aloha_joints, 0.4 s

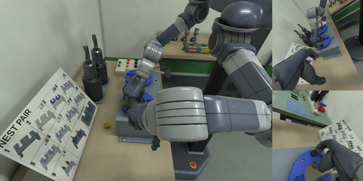R joints -25 55 -57 75 26 -74 32, 390 259 171, 0 0 -100, 64 77 0, 38, tips 16 23 124, 25 77 126, 6 74 126, -10 40 66, -22 39 60. L joints 91 77 -64 76 109 -108 -79, 345 480 291, 0 0 -100, -34 94 0, 73, tips 14 -3 124, 24 -90 125, 6 -91 125, -10 -40 66, -21 -39 60. Torso joints 623. Base. Camera 380 737 656, 1 -77 -64, -100 -4 3
[1.595, 1.342, -1.119, 1.326, 1.902, -1.884, -1.375, 0.76, 0.014, -0.003, 0.124, 0.024, -0.090, 0.125, 0.006, -0.091, 0.125, -0.010, -0.040, 0.066, -0.021, -0.039, 0.060, -0.431, 0.953, -0.989, 1.313, 0.454, -1.299, 0.552, 0.39, 0.016, 0.023, 0.124, 0.025, 0.077, 0.126, 0.006, 0.074, 0.126, -0.010, 0.040, 0.066, -0.022, 0.039, 0.060, 0.623, 0.000, 0.000, 0.000]

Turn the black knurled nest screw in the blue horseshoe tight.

[1.599, 1.341, -1.118, 1.321, 1.902, -1.887, -1.383, 0.76, 0.014, -0.003, 0.124, 0.024, -0.091, 0.126, 0.006, -0.091, 0.125, -0.010, -0.041, 0.066, -0.021, -0.039, 0.060, -0.585, 1.040, -0.967, 1.116, 0.463, -1.246, 0.588, 0.34, 0.015, 0.023, 0.124, 0.024, 0.071, 0.125, 0.006, 0.071, 0.125, -0.010, 0.040, 0.066, -0.021, 0.039, 0.059, 0.622, 0.000, -0.001, -0.003]
